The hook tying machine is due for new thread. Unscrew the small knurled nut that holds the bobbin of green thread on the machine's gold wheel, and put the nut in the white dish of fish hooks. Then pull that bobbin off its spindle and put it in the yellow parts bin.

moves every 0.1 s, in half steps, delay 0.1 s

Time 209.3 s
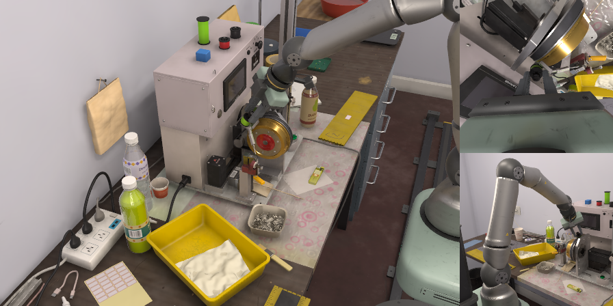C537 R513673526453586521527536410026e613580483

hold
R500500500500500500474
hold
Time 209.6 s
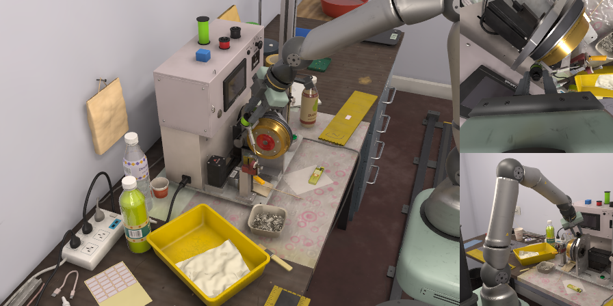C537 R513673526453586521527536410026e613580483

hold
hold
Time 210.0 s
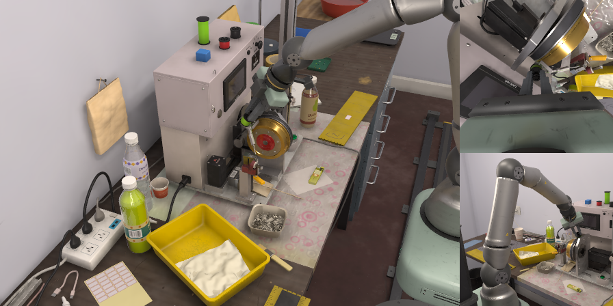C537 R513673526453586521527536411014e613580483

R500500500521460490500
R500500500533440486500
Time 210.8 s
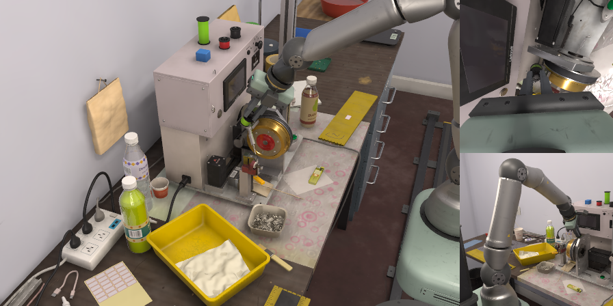C537 R513673526453586521588546508014e615580487

R500498500551408476500
R500498500549406477500
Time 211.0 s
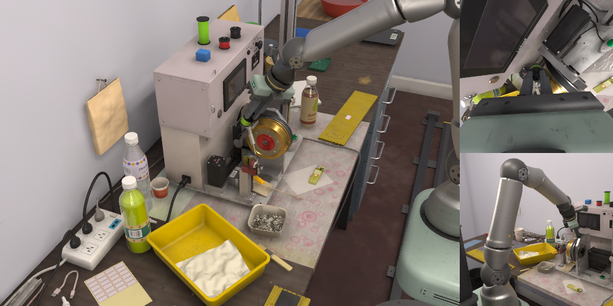C537 R513673526454586522582533546014e616580488

R500498500550406478500
R500498500550406478500e509504523
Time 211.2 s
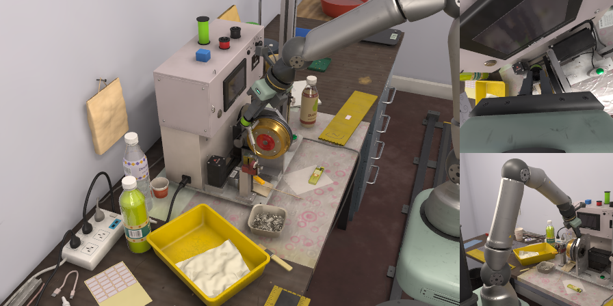C537 R513673526453586521562515577014e616580489

R500498500551406476500
R498498499551408476500
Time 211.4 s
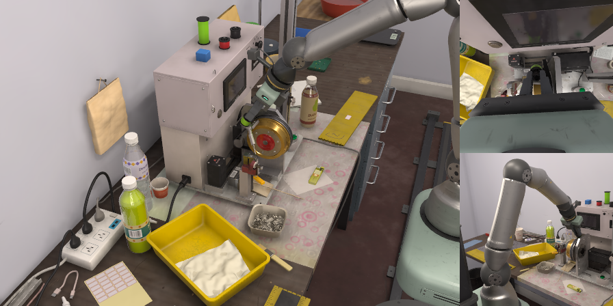C537 R513673526453586521531494595014e617581492

R498498499550408478500
R498498499549406477500
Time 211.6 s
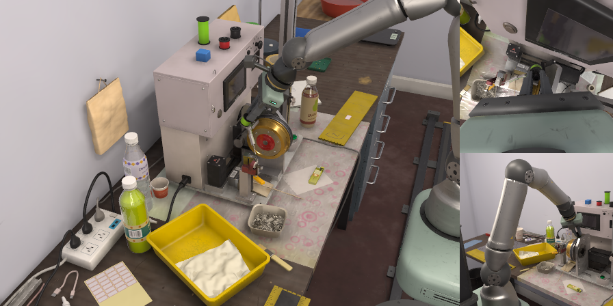C537 R513673526454586521495473596014e618581494

R498498499550406478500e511508534
R498498499550408478500
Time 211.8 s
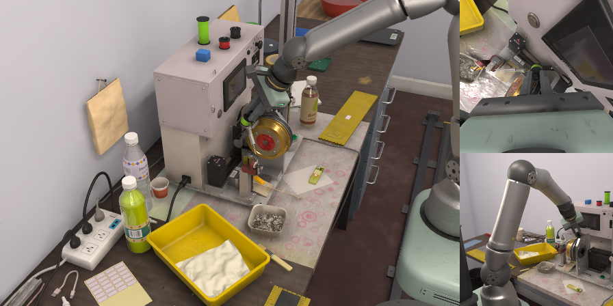C537 R513673526454586521460458582014e619582497

R499498497550408478500
R499498497550406478500
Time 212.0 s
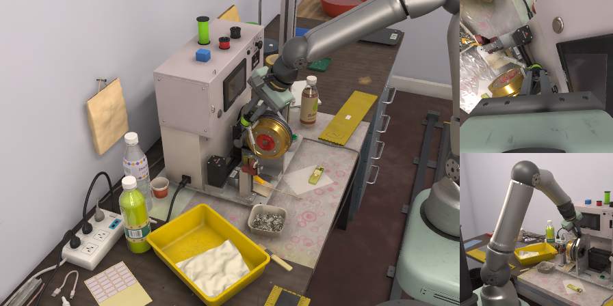C537 R513673526454586521432450553014e620583500

R499498497549406477500
R499500497550406475500e511520548
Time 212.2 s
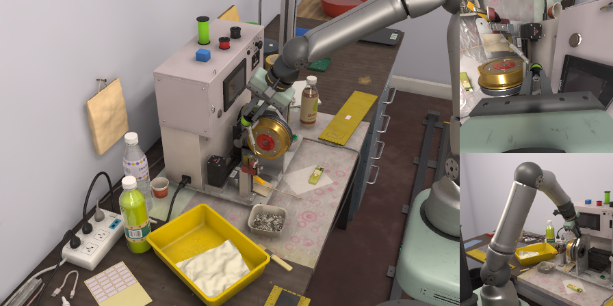C537 R513673526453586521415450515014e622584504

R499500497550408478500
R499500497548410479500
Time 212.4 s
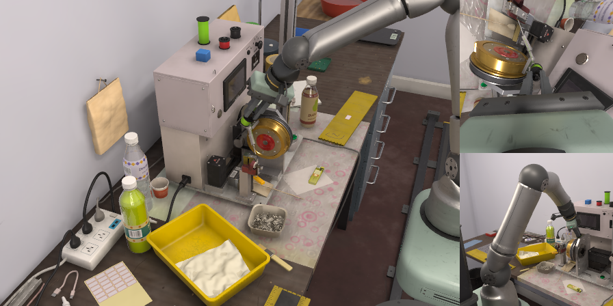C537 R513673526454586522412459475014e623586509

R499500497545416479500
R498500499535432483500
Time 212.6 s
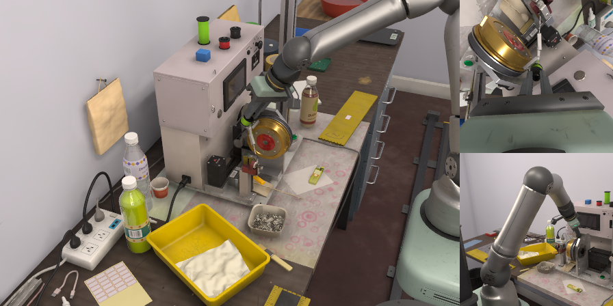C537 R513673526453586522424473441014e624588513

R501500498526450486500
R501500498514472493500
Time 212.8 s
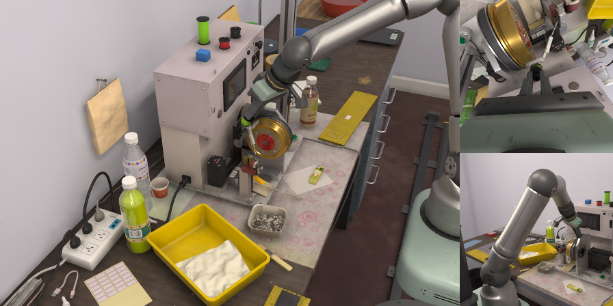C537 R513673526453586521439486422014e625590517

hold
hold
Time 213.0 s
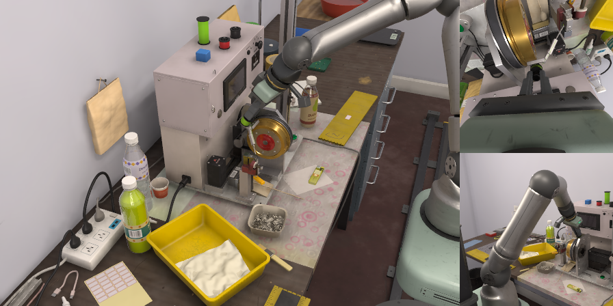C537 R513673526453586521445491417014e625591519

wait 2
R501500498500500500510
hold
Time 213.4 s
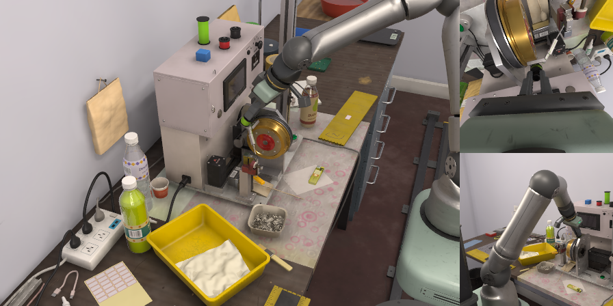C537 R513673526453586521445491417014e625591519

R500500500
hold
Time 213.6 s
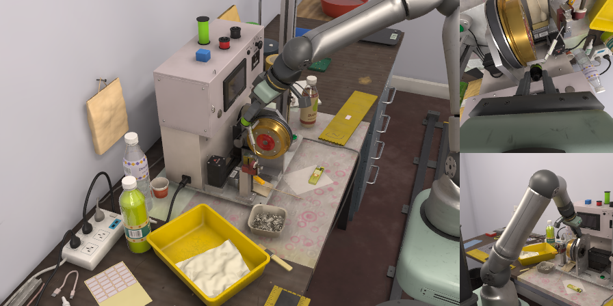C537 R513673526453586521445491417024e625591518

R500500500493510503500
R500500500484528506500
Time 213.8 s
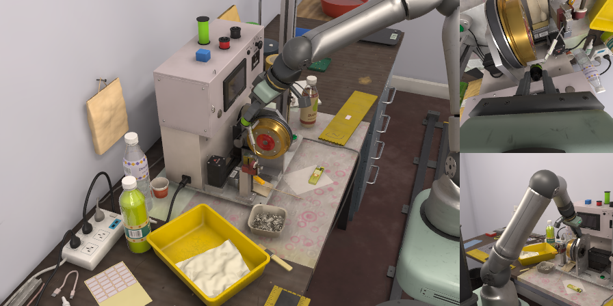C537 R513673526453586521445491417024e625591518

R500500500473550511500e495490482
R500500500463570516500
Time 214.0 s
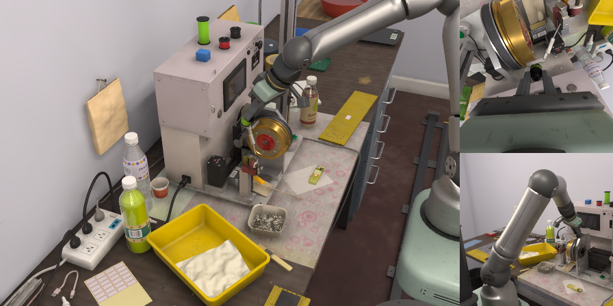C537 R513673526453586521437485424024e625590517

R500500500455582521500
R500500500452588521500
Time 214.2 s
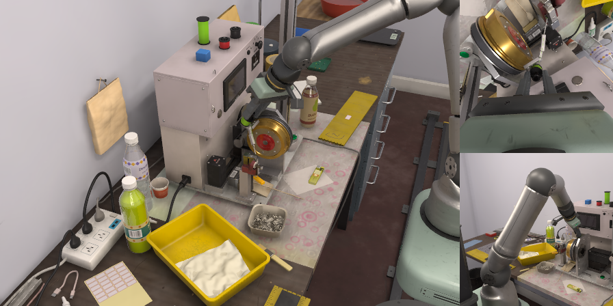C537 R513673526453586521421471445024e624589514

R500500500450590522500
R500500500451590523500
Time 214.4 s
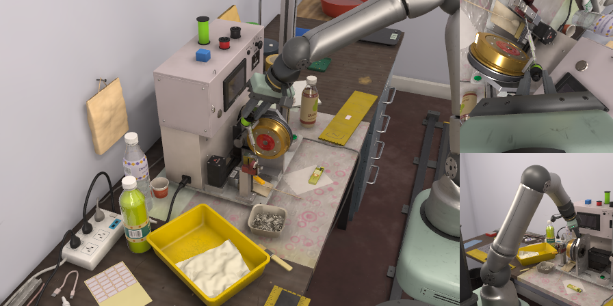C537 R513673526453586521412457480024e623586510

R500500500451592523500
R500500500450592522500
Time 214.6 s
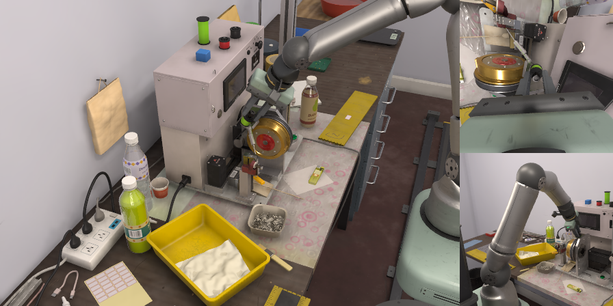C537 R513673526453586521416449520024e622584505

R500500500450590522500
R500498500450590522500
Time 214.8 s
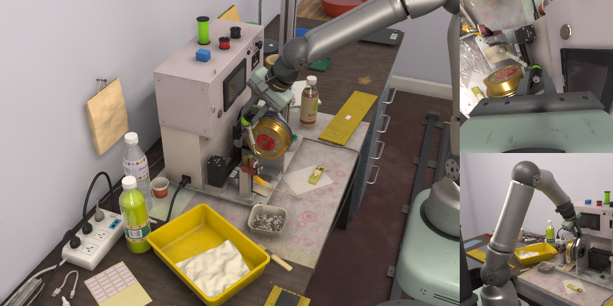C537 R513673526453586521434450556024e621583501

R500500500451592520500
R502500501451592520500e493496478
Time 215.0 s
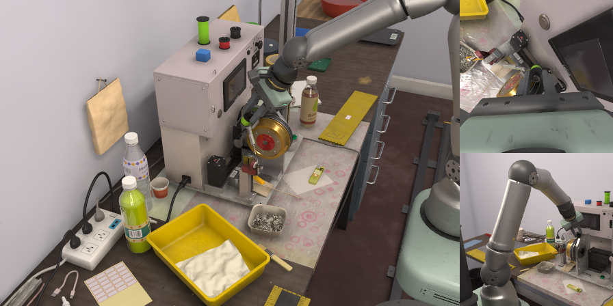C537 R513673526453586521462459583024e620582497

R500500500451592523500
R500500500451592523500
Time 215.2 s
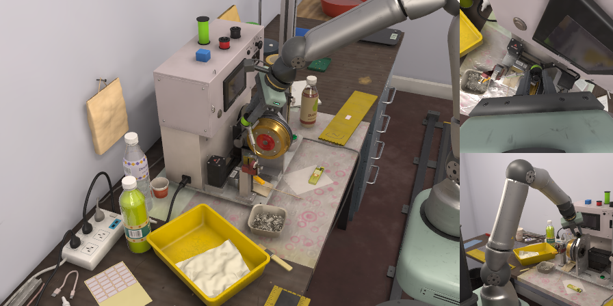C537 R513673526454586521497475597024e618581495

R498500499451590523500
R500500500450590522500
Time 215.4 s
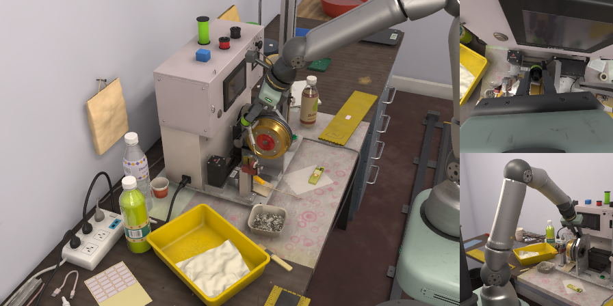C537 R513673526453586521533494594024e618581492

R500500500450592522500
R500500500451592523500
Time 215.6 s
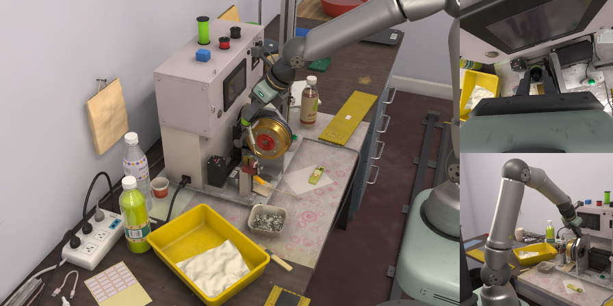C537 R513673526453586521562515577024e617580490

R500500500451590523500
R500500500450590522500
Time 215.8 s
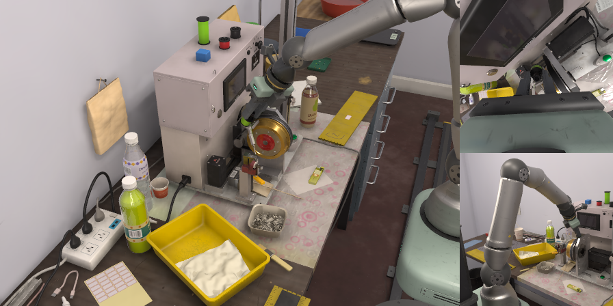C537 R513673526453586521582533546024e616580488

R500500500452590521500
R500500500455586521500
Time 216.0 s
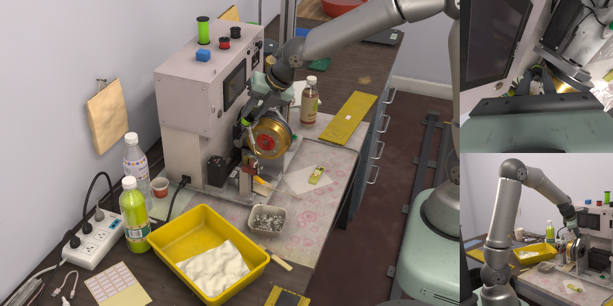C537 R513673526453586521588546509024e615580486

R500500500459574518500
R500500500467558514500e500500500
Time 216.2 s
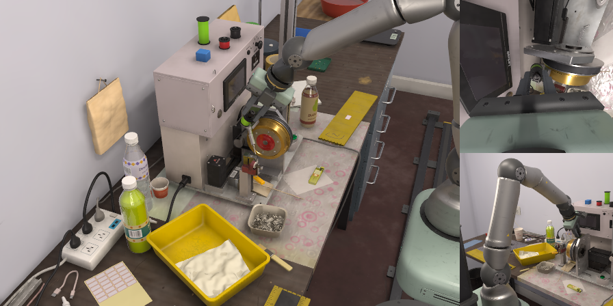C537 R513673526454586521581551471024e615580485

R501500498479538510500
R502500501492518504500
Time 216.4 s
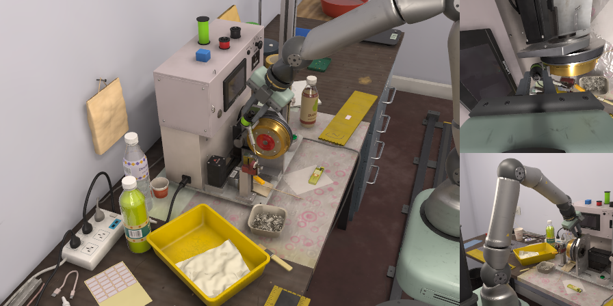C537 R513673526454586521569550447024e614580484

R500500500
hold
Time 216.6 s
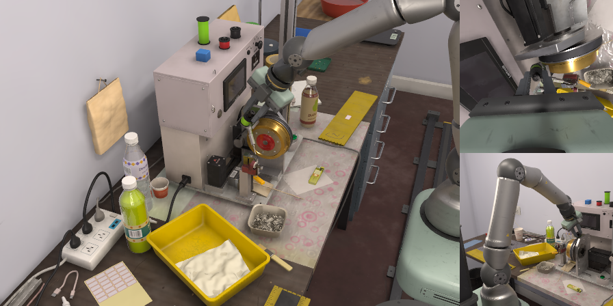C537 R513673526453586521563549440024e615580484

hold
R500500500500500500476
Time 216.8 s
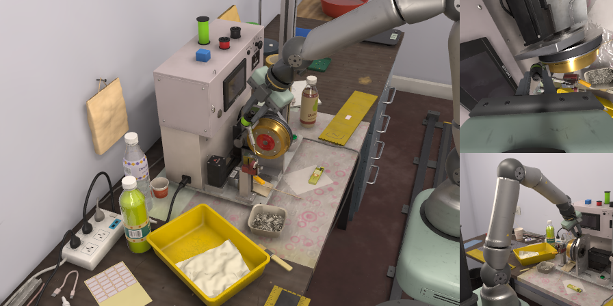C537 R513673526453586521563549440024e614580484

hold
hold
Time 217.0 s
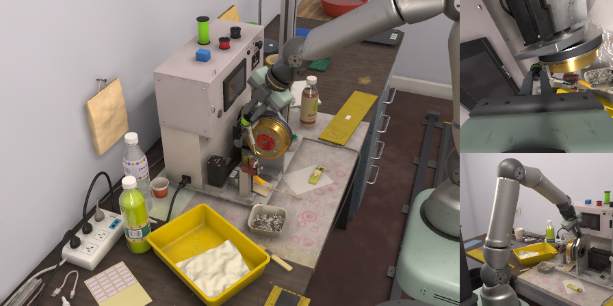C537 R513673526453586521563549440014e614580484

hold
R500500500505488496500
R500500500514470493500
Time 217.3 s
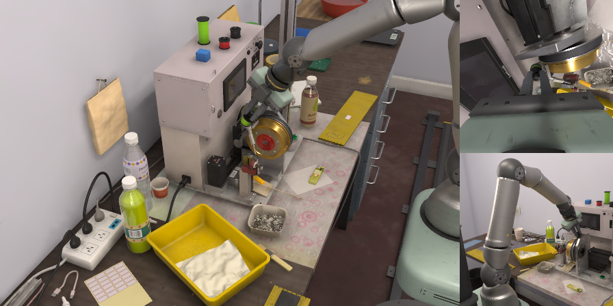C537 R513673526453586521563549440014e614580484

R500500500527450489500
R500500500537432484500
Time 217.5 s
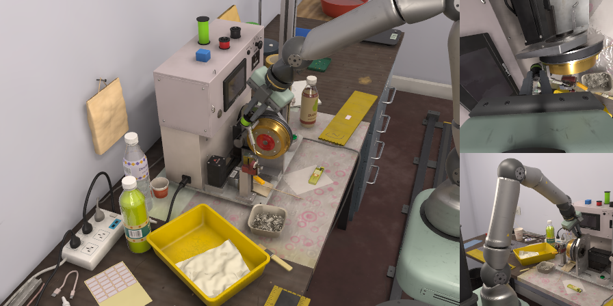C537 R513673526453586521570550450014e615580485

R500500500544418481500
R500500500548412479500
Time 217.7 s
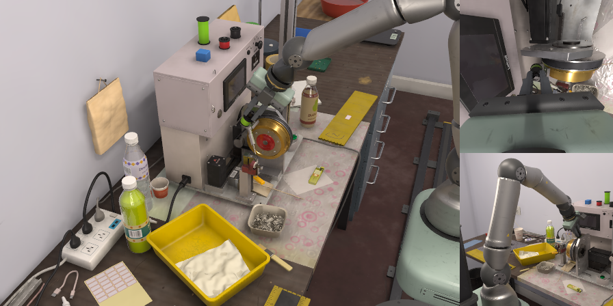C537 R513673526453586521583551477014e615580485

R500500500549410477500
R500500500549408477500
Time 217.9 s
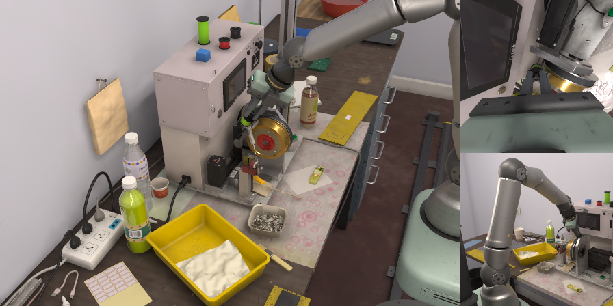C537 R513673526453586521588545515014e615580486

R500500500549408477500e508502520
R500498500550408478500
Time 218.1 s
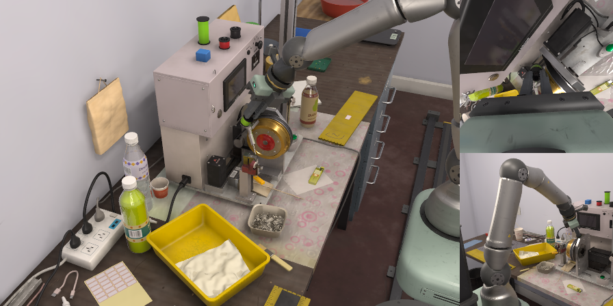C537 R513673526453586521580531552014e616580488

R500498500550408478500
R500498500549410477500
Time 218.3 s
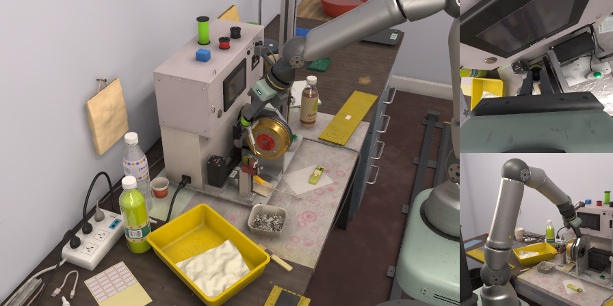C537 R513673526453586521558512581014e617580490

R500498500549410477500e510504525
R500498500550408478500
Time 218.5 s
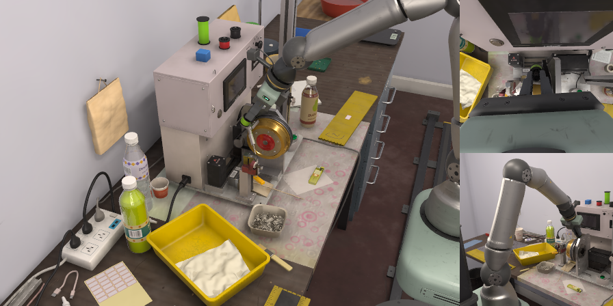C537 R513673526453586521527491596014e618581492

R500498500550408478500
R500498500549410477500
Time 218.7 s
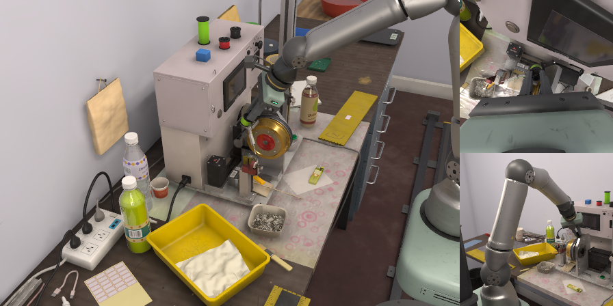C537 R513673526453586521491472596014e619581495

R498498499549408477500
R498500499550408478500
